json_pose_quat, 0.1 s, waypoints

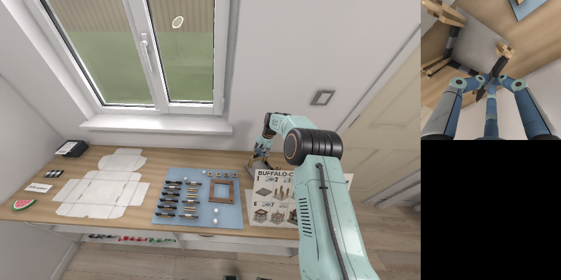R 646 -57 133, 1 1 -100, 90 43 2, 0, tips 0 -10 145, 4 5 144, -5 5 145. Base. Camera 54 215 790, 73 5 -69, 6 -100 0
{"arm": {"position": [0.646, -0.057, 0.133], "rotation": [0.000, 0.532, 0.847, 0.009], "gripper": 0.000, "thumb": [0.000, -0.010, 0.145], "index": [0.004, 0.005, 0.144], "middle": [-0.005, 0.005, 0.145]}, "base": [0.000, 0.000, 0.000]}

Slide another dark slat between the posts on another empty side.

{"arm": {"position": [0.646, -0.057, 0.083], "rotation": [0.005, 0.543, 0.840, 0.003], "gripper": 0.048, "thumb": [0.000, 0.024, 0.119], "index": [-0.032, -0.018, 0.100], "middle": [0.032, -0.018, 0.101]}}
